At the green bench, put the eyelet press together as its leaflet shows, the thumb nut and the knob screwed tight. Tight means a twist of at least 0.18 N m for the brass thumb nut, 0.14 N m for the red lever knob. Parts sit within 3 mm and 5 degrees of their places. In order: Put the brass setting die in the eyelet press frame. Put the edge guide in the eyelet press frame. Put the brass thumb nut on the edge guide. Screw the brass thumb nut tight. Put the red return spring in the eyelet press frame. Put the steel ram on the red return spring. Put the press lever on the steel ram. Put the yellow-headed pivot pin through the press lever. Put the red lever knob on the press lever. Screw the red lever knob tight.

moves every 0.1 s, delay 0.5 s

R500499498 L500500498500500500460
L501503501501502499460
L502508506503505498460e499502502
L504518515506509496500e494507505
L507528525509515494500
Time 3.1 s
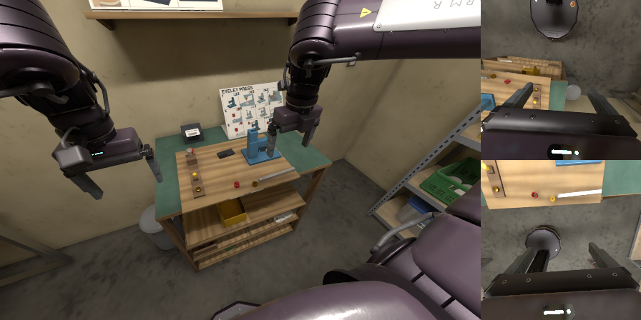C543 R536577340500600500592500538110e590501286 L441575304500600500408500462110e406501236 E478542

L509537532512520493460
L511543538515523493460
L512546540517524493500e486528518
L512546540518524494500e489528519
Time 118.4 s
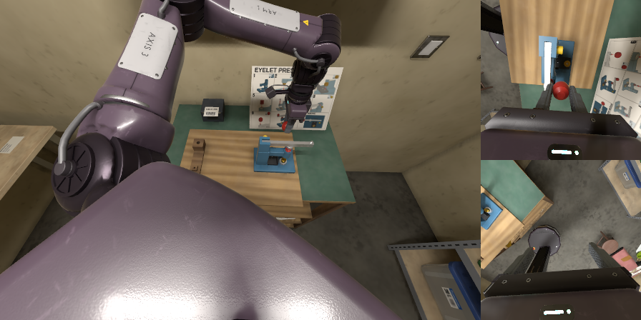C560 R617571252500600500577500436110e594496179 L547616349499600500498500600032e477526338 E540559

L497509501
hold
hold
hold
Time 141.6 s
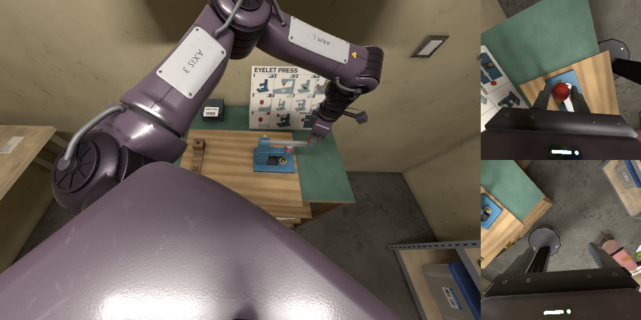C560 R616571252500600500577500436110e594496179 L569626341500600498461498408040e499530331 E540559

L498499500500442500500e504496497
L499499499500442500500e504497497
L499499499500442500500e504501498
L499499500500442500500e505500497
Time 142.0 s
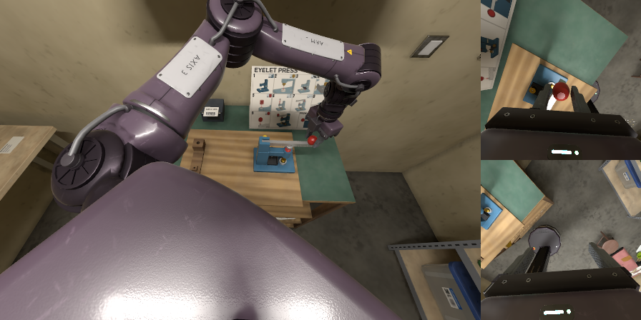C560 R616571252500600500577500436110e594496179 L569626341501600499547499412040e497535334 E540559

L498500500500442500500e505500497
L498499500500442500500e504501498
L498499499500442500500e505500497
L499500499500442500500e506499496
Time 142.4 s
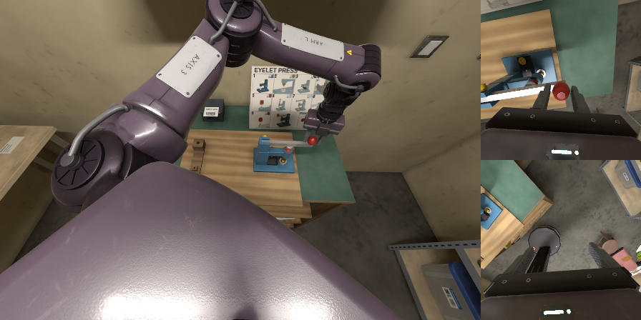C560 R616571252500600500577500436110e594496179 L569626341501600500598499482040e496535334 E540559

L499500500500442500500e506502497
L499499500500441500500e505501497
L498499500499443500485e504502498
L498499500500452500500e504503498
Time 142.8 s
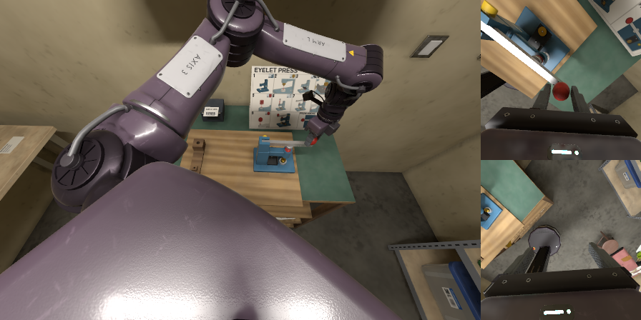C560 R616571252500600500577500436110e594496179 L569626341501600501576499565040e497535333 E540559

L498500500500464500500e504499497
L498500499500480500500
hold
hold
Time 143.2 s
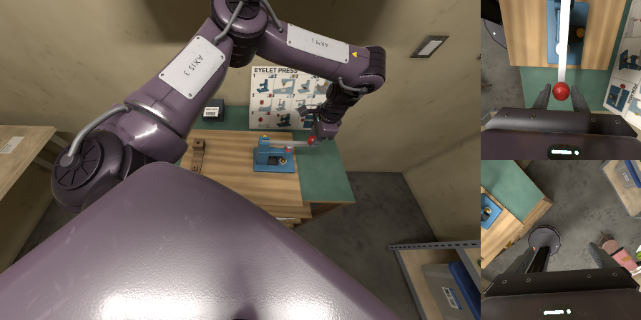C560 R616571252500600500577500436110e594496179 L569626341499600502508498600040e499534332 E540559

hold
L498499500500500500504
hold
hold
